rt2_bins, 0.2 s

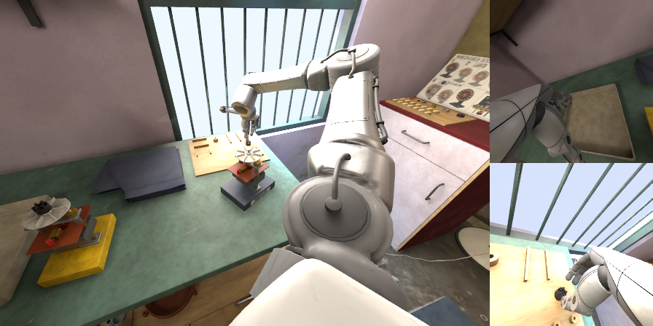R 537 -687 61, 1 -2 -100, 32 -95 2, 30, tips 15 28 134, 25 74 135, 7 74 135, -11 43 71. L 658 189 276, 0 0 -100, -100 0 0, 104, tips 9 10 133, 25 -112 135, 6 -113 135, -11 -113 131. Base. Head -54 38. Camera 106 -71 498, 46 -63 -62, -81 -59 0

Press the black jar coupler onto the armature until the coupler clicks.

0 128 129 119 128 128 128 182 128 128 128 128 128 128 128 128 128 128 128 128 128 128 128 128 128 128 0 128 128 128 128 128 128 128 128 128 128 128 128 128 128 128 128 128
